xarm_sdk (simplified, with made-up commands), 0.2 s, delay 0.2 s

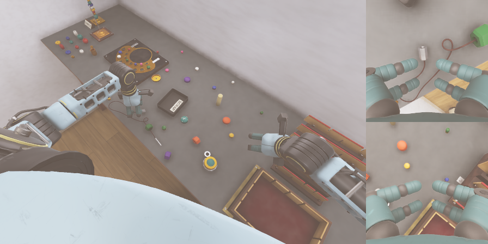R 433 -143 135, 48 15 -87, 30 -96 0, 14, tips 19 -15 109, 19 15 109, -19 16 109, -19 -15 109. L 439 380 31, 0 0 -100, -89 -45 0, 24, tips 19 20 109, 19 -20 109, -19 -20 109, -19 20 109. Base. Head 22 60. Camera 115 26 675, 46 19 -87, 37 -93 0
right.set_servo_cartesian([432.6, -142.9, 135.3, 179.9, -29.9, 17.3])
right.set_gripper_position(105)
right.move_thumb(18.6, -15.1, 109.1)
right.move_index(18.6, 15.0, 108.8)
right.move_middle(-18.6, 15.5, 109.0)
right.move_ring(-18.6, -15.3, 109.0)
left.set_servo_cartesian([439.4, 379.6, 30.6, -179.7, 0.1, -63.0])
left.set_gripper_position(182)
left.move_thumb(18.6, 19.9, 109.0)
left.move_index(18.6, -20.2, 109.0)
left.move_middle(-18.6, -19.7, 109.1)
left.move_ring(-18.6, 19.8, 108.9)
base.move(0.0, 0.0, 0.0)
head.move(21.9, 60.1)

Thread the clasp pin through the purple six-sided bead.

right.set_servo_cartesian([432.5, -142.9, 135.3, 179.9, -29.9, 17.2])
right.set_gripper_position(107)
right.move_thumb(18.6, -14.6, 109.3)
right.move_index(18.6, 15.2, 109.0)
right.move_middle(-18.6, 15.4, 109.1)
right.move_ring(-18.6, -15.2, 109.1)
left.set_servo_cartesian([383.0, 297.9, 46.2, -179.3, 2.9, -102.2])
left.set_gripper_position(183)
left.move_thumb(18.6, 20.8, 108.6)
left.move_index(18.6, -20.9, 109.1)
left.move_middle(-18.6, -19.9, 109.3)
left.move_ring(-18.6, 19.4, 108.6)
